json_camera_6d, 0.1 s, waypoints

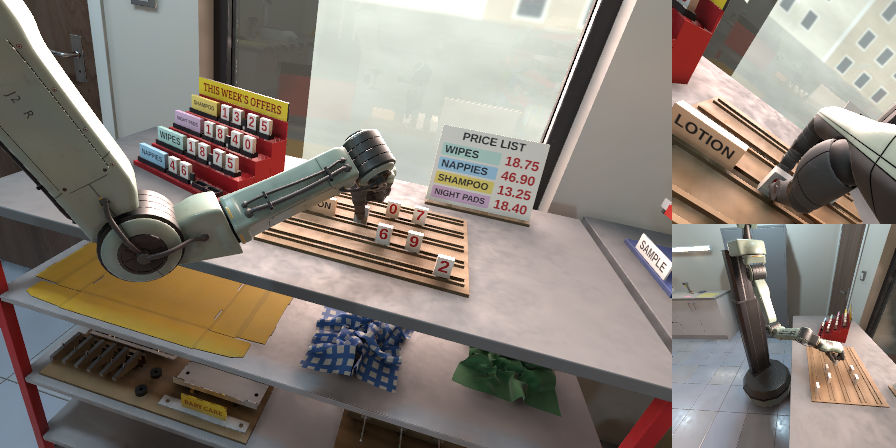R 58 -35 886, -4 68 73, 30 -69 66, 1, tips 19 41 150, 21 69 151, 8 52 90, -13 48 79. Base. Camera 1269, 14 -88 -46
{"arm": {"position": [0.058, -0.035, 0.886], "rotation": [-0.953, -0.245, 0.179, 0.301, -0.687, 0.661], "gripper": 0.001, "thumb": [0.019, 0.041, 0.150], "index": [0.021, 0.069, 0.151], "middle": [0.008, 0.052, 0.090], "ring": [-0.013, 0.048, 0.079]}, "base": [0.000, 0.000, 0.000]}

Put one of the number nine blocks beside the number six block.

{"arm": {"position": [0.060, -0.048, 0.880], "rotation": [-0.951, -0.250, 0.184, 0.308, -0.682, 0.663], "gripper": 0.001, "thumb": [0.020, 0.049, 0.147], "index": [0.022, 0.063, 0.148], "middle": [0.008, 0.052, 0.084], "ring": [-0.013, 0.049, 0.075]}, "base": [0.000, 0.000, 0.000]}
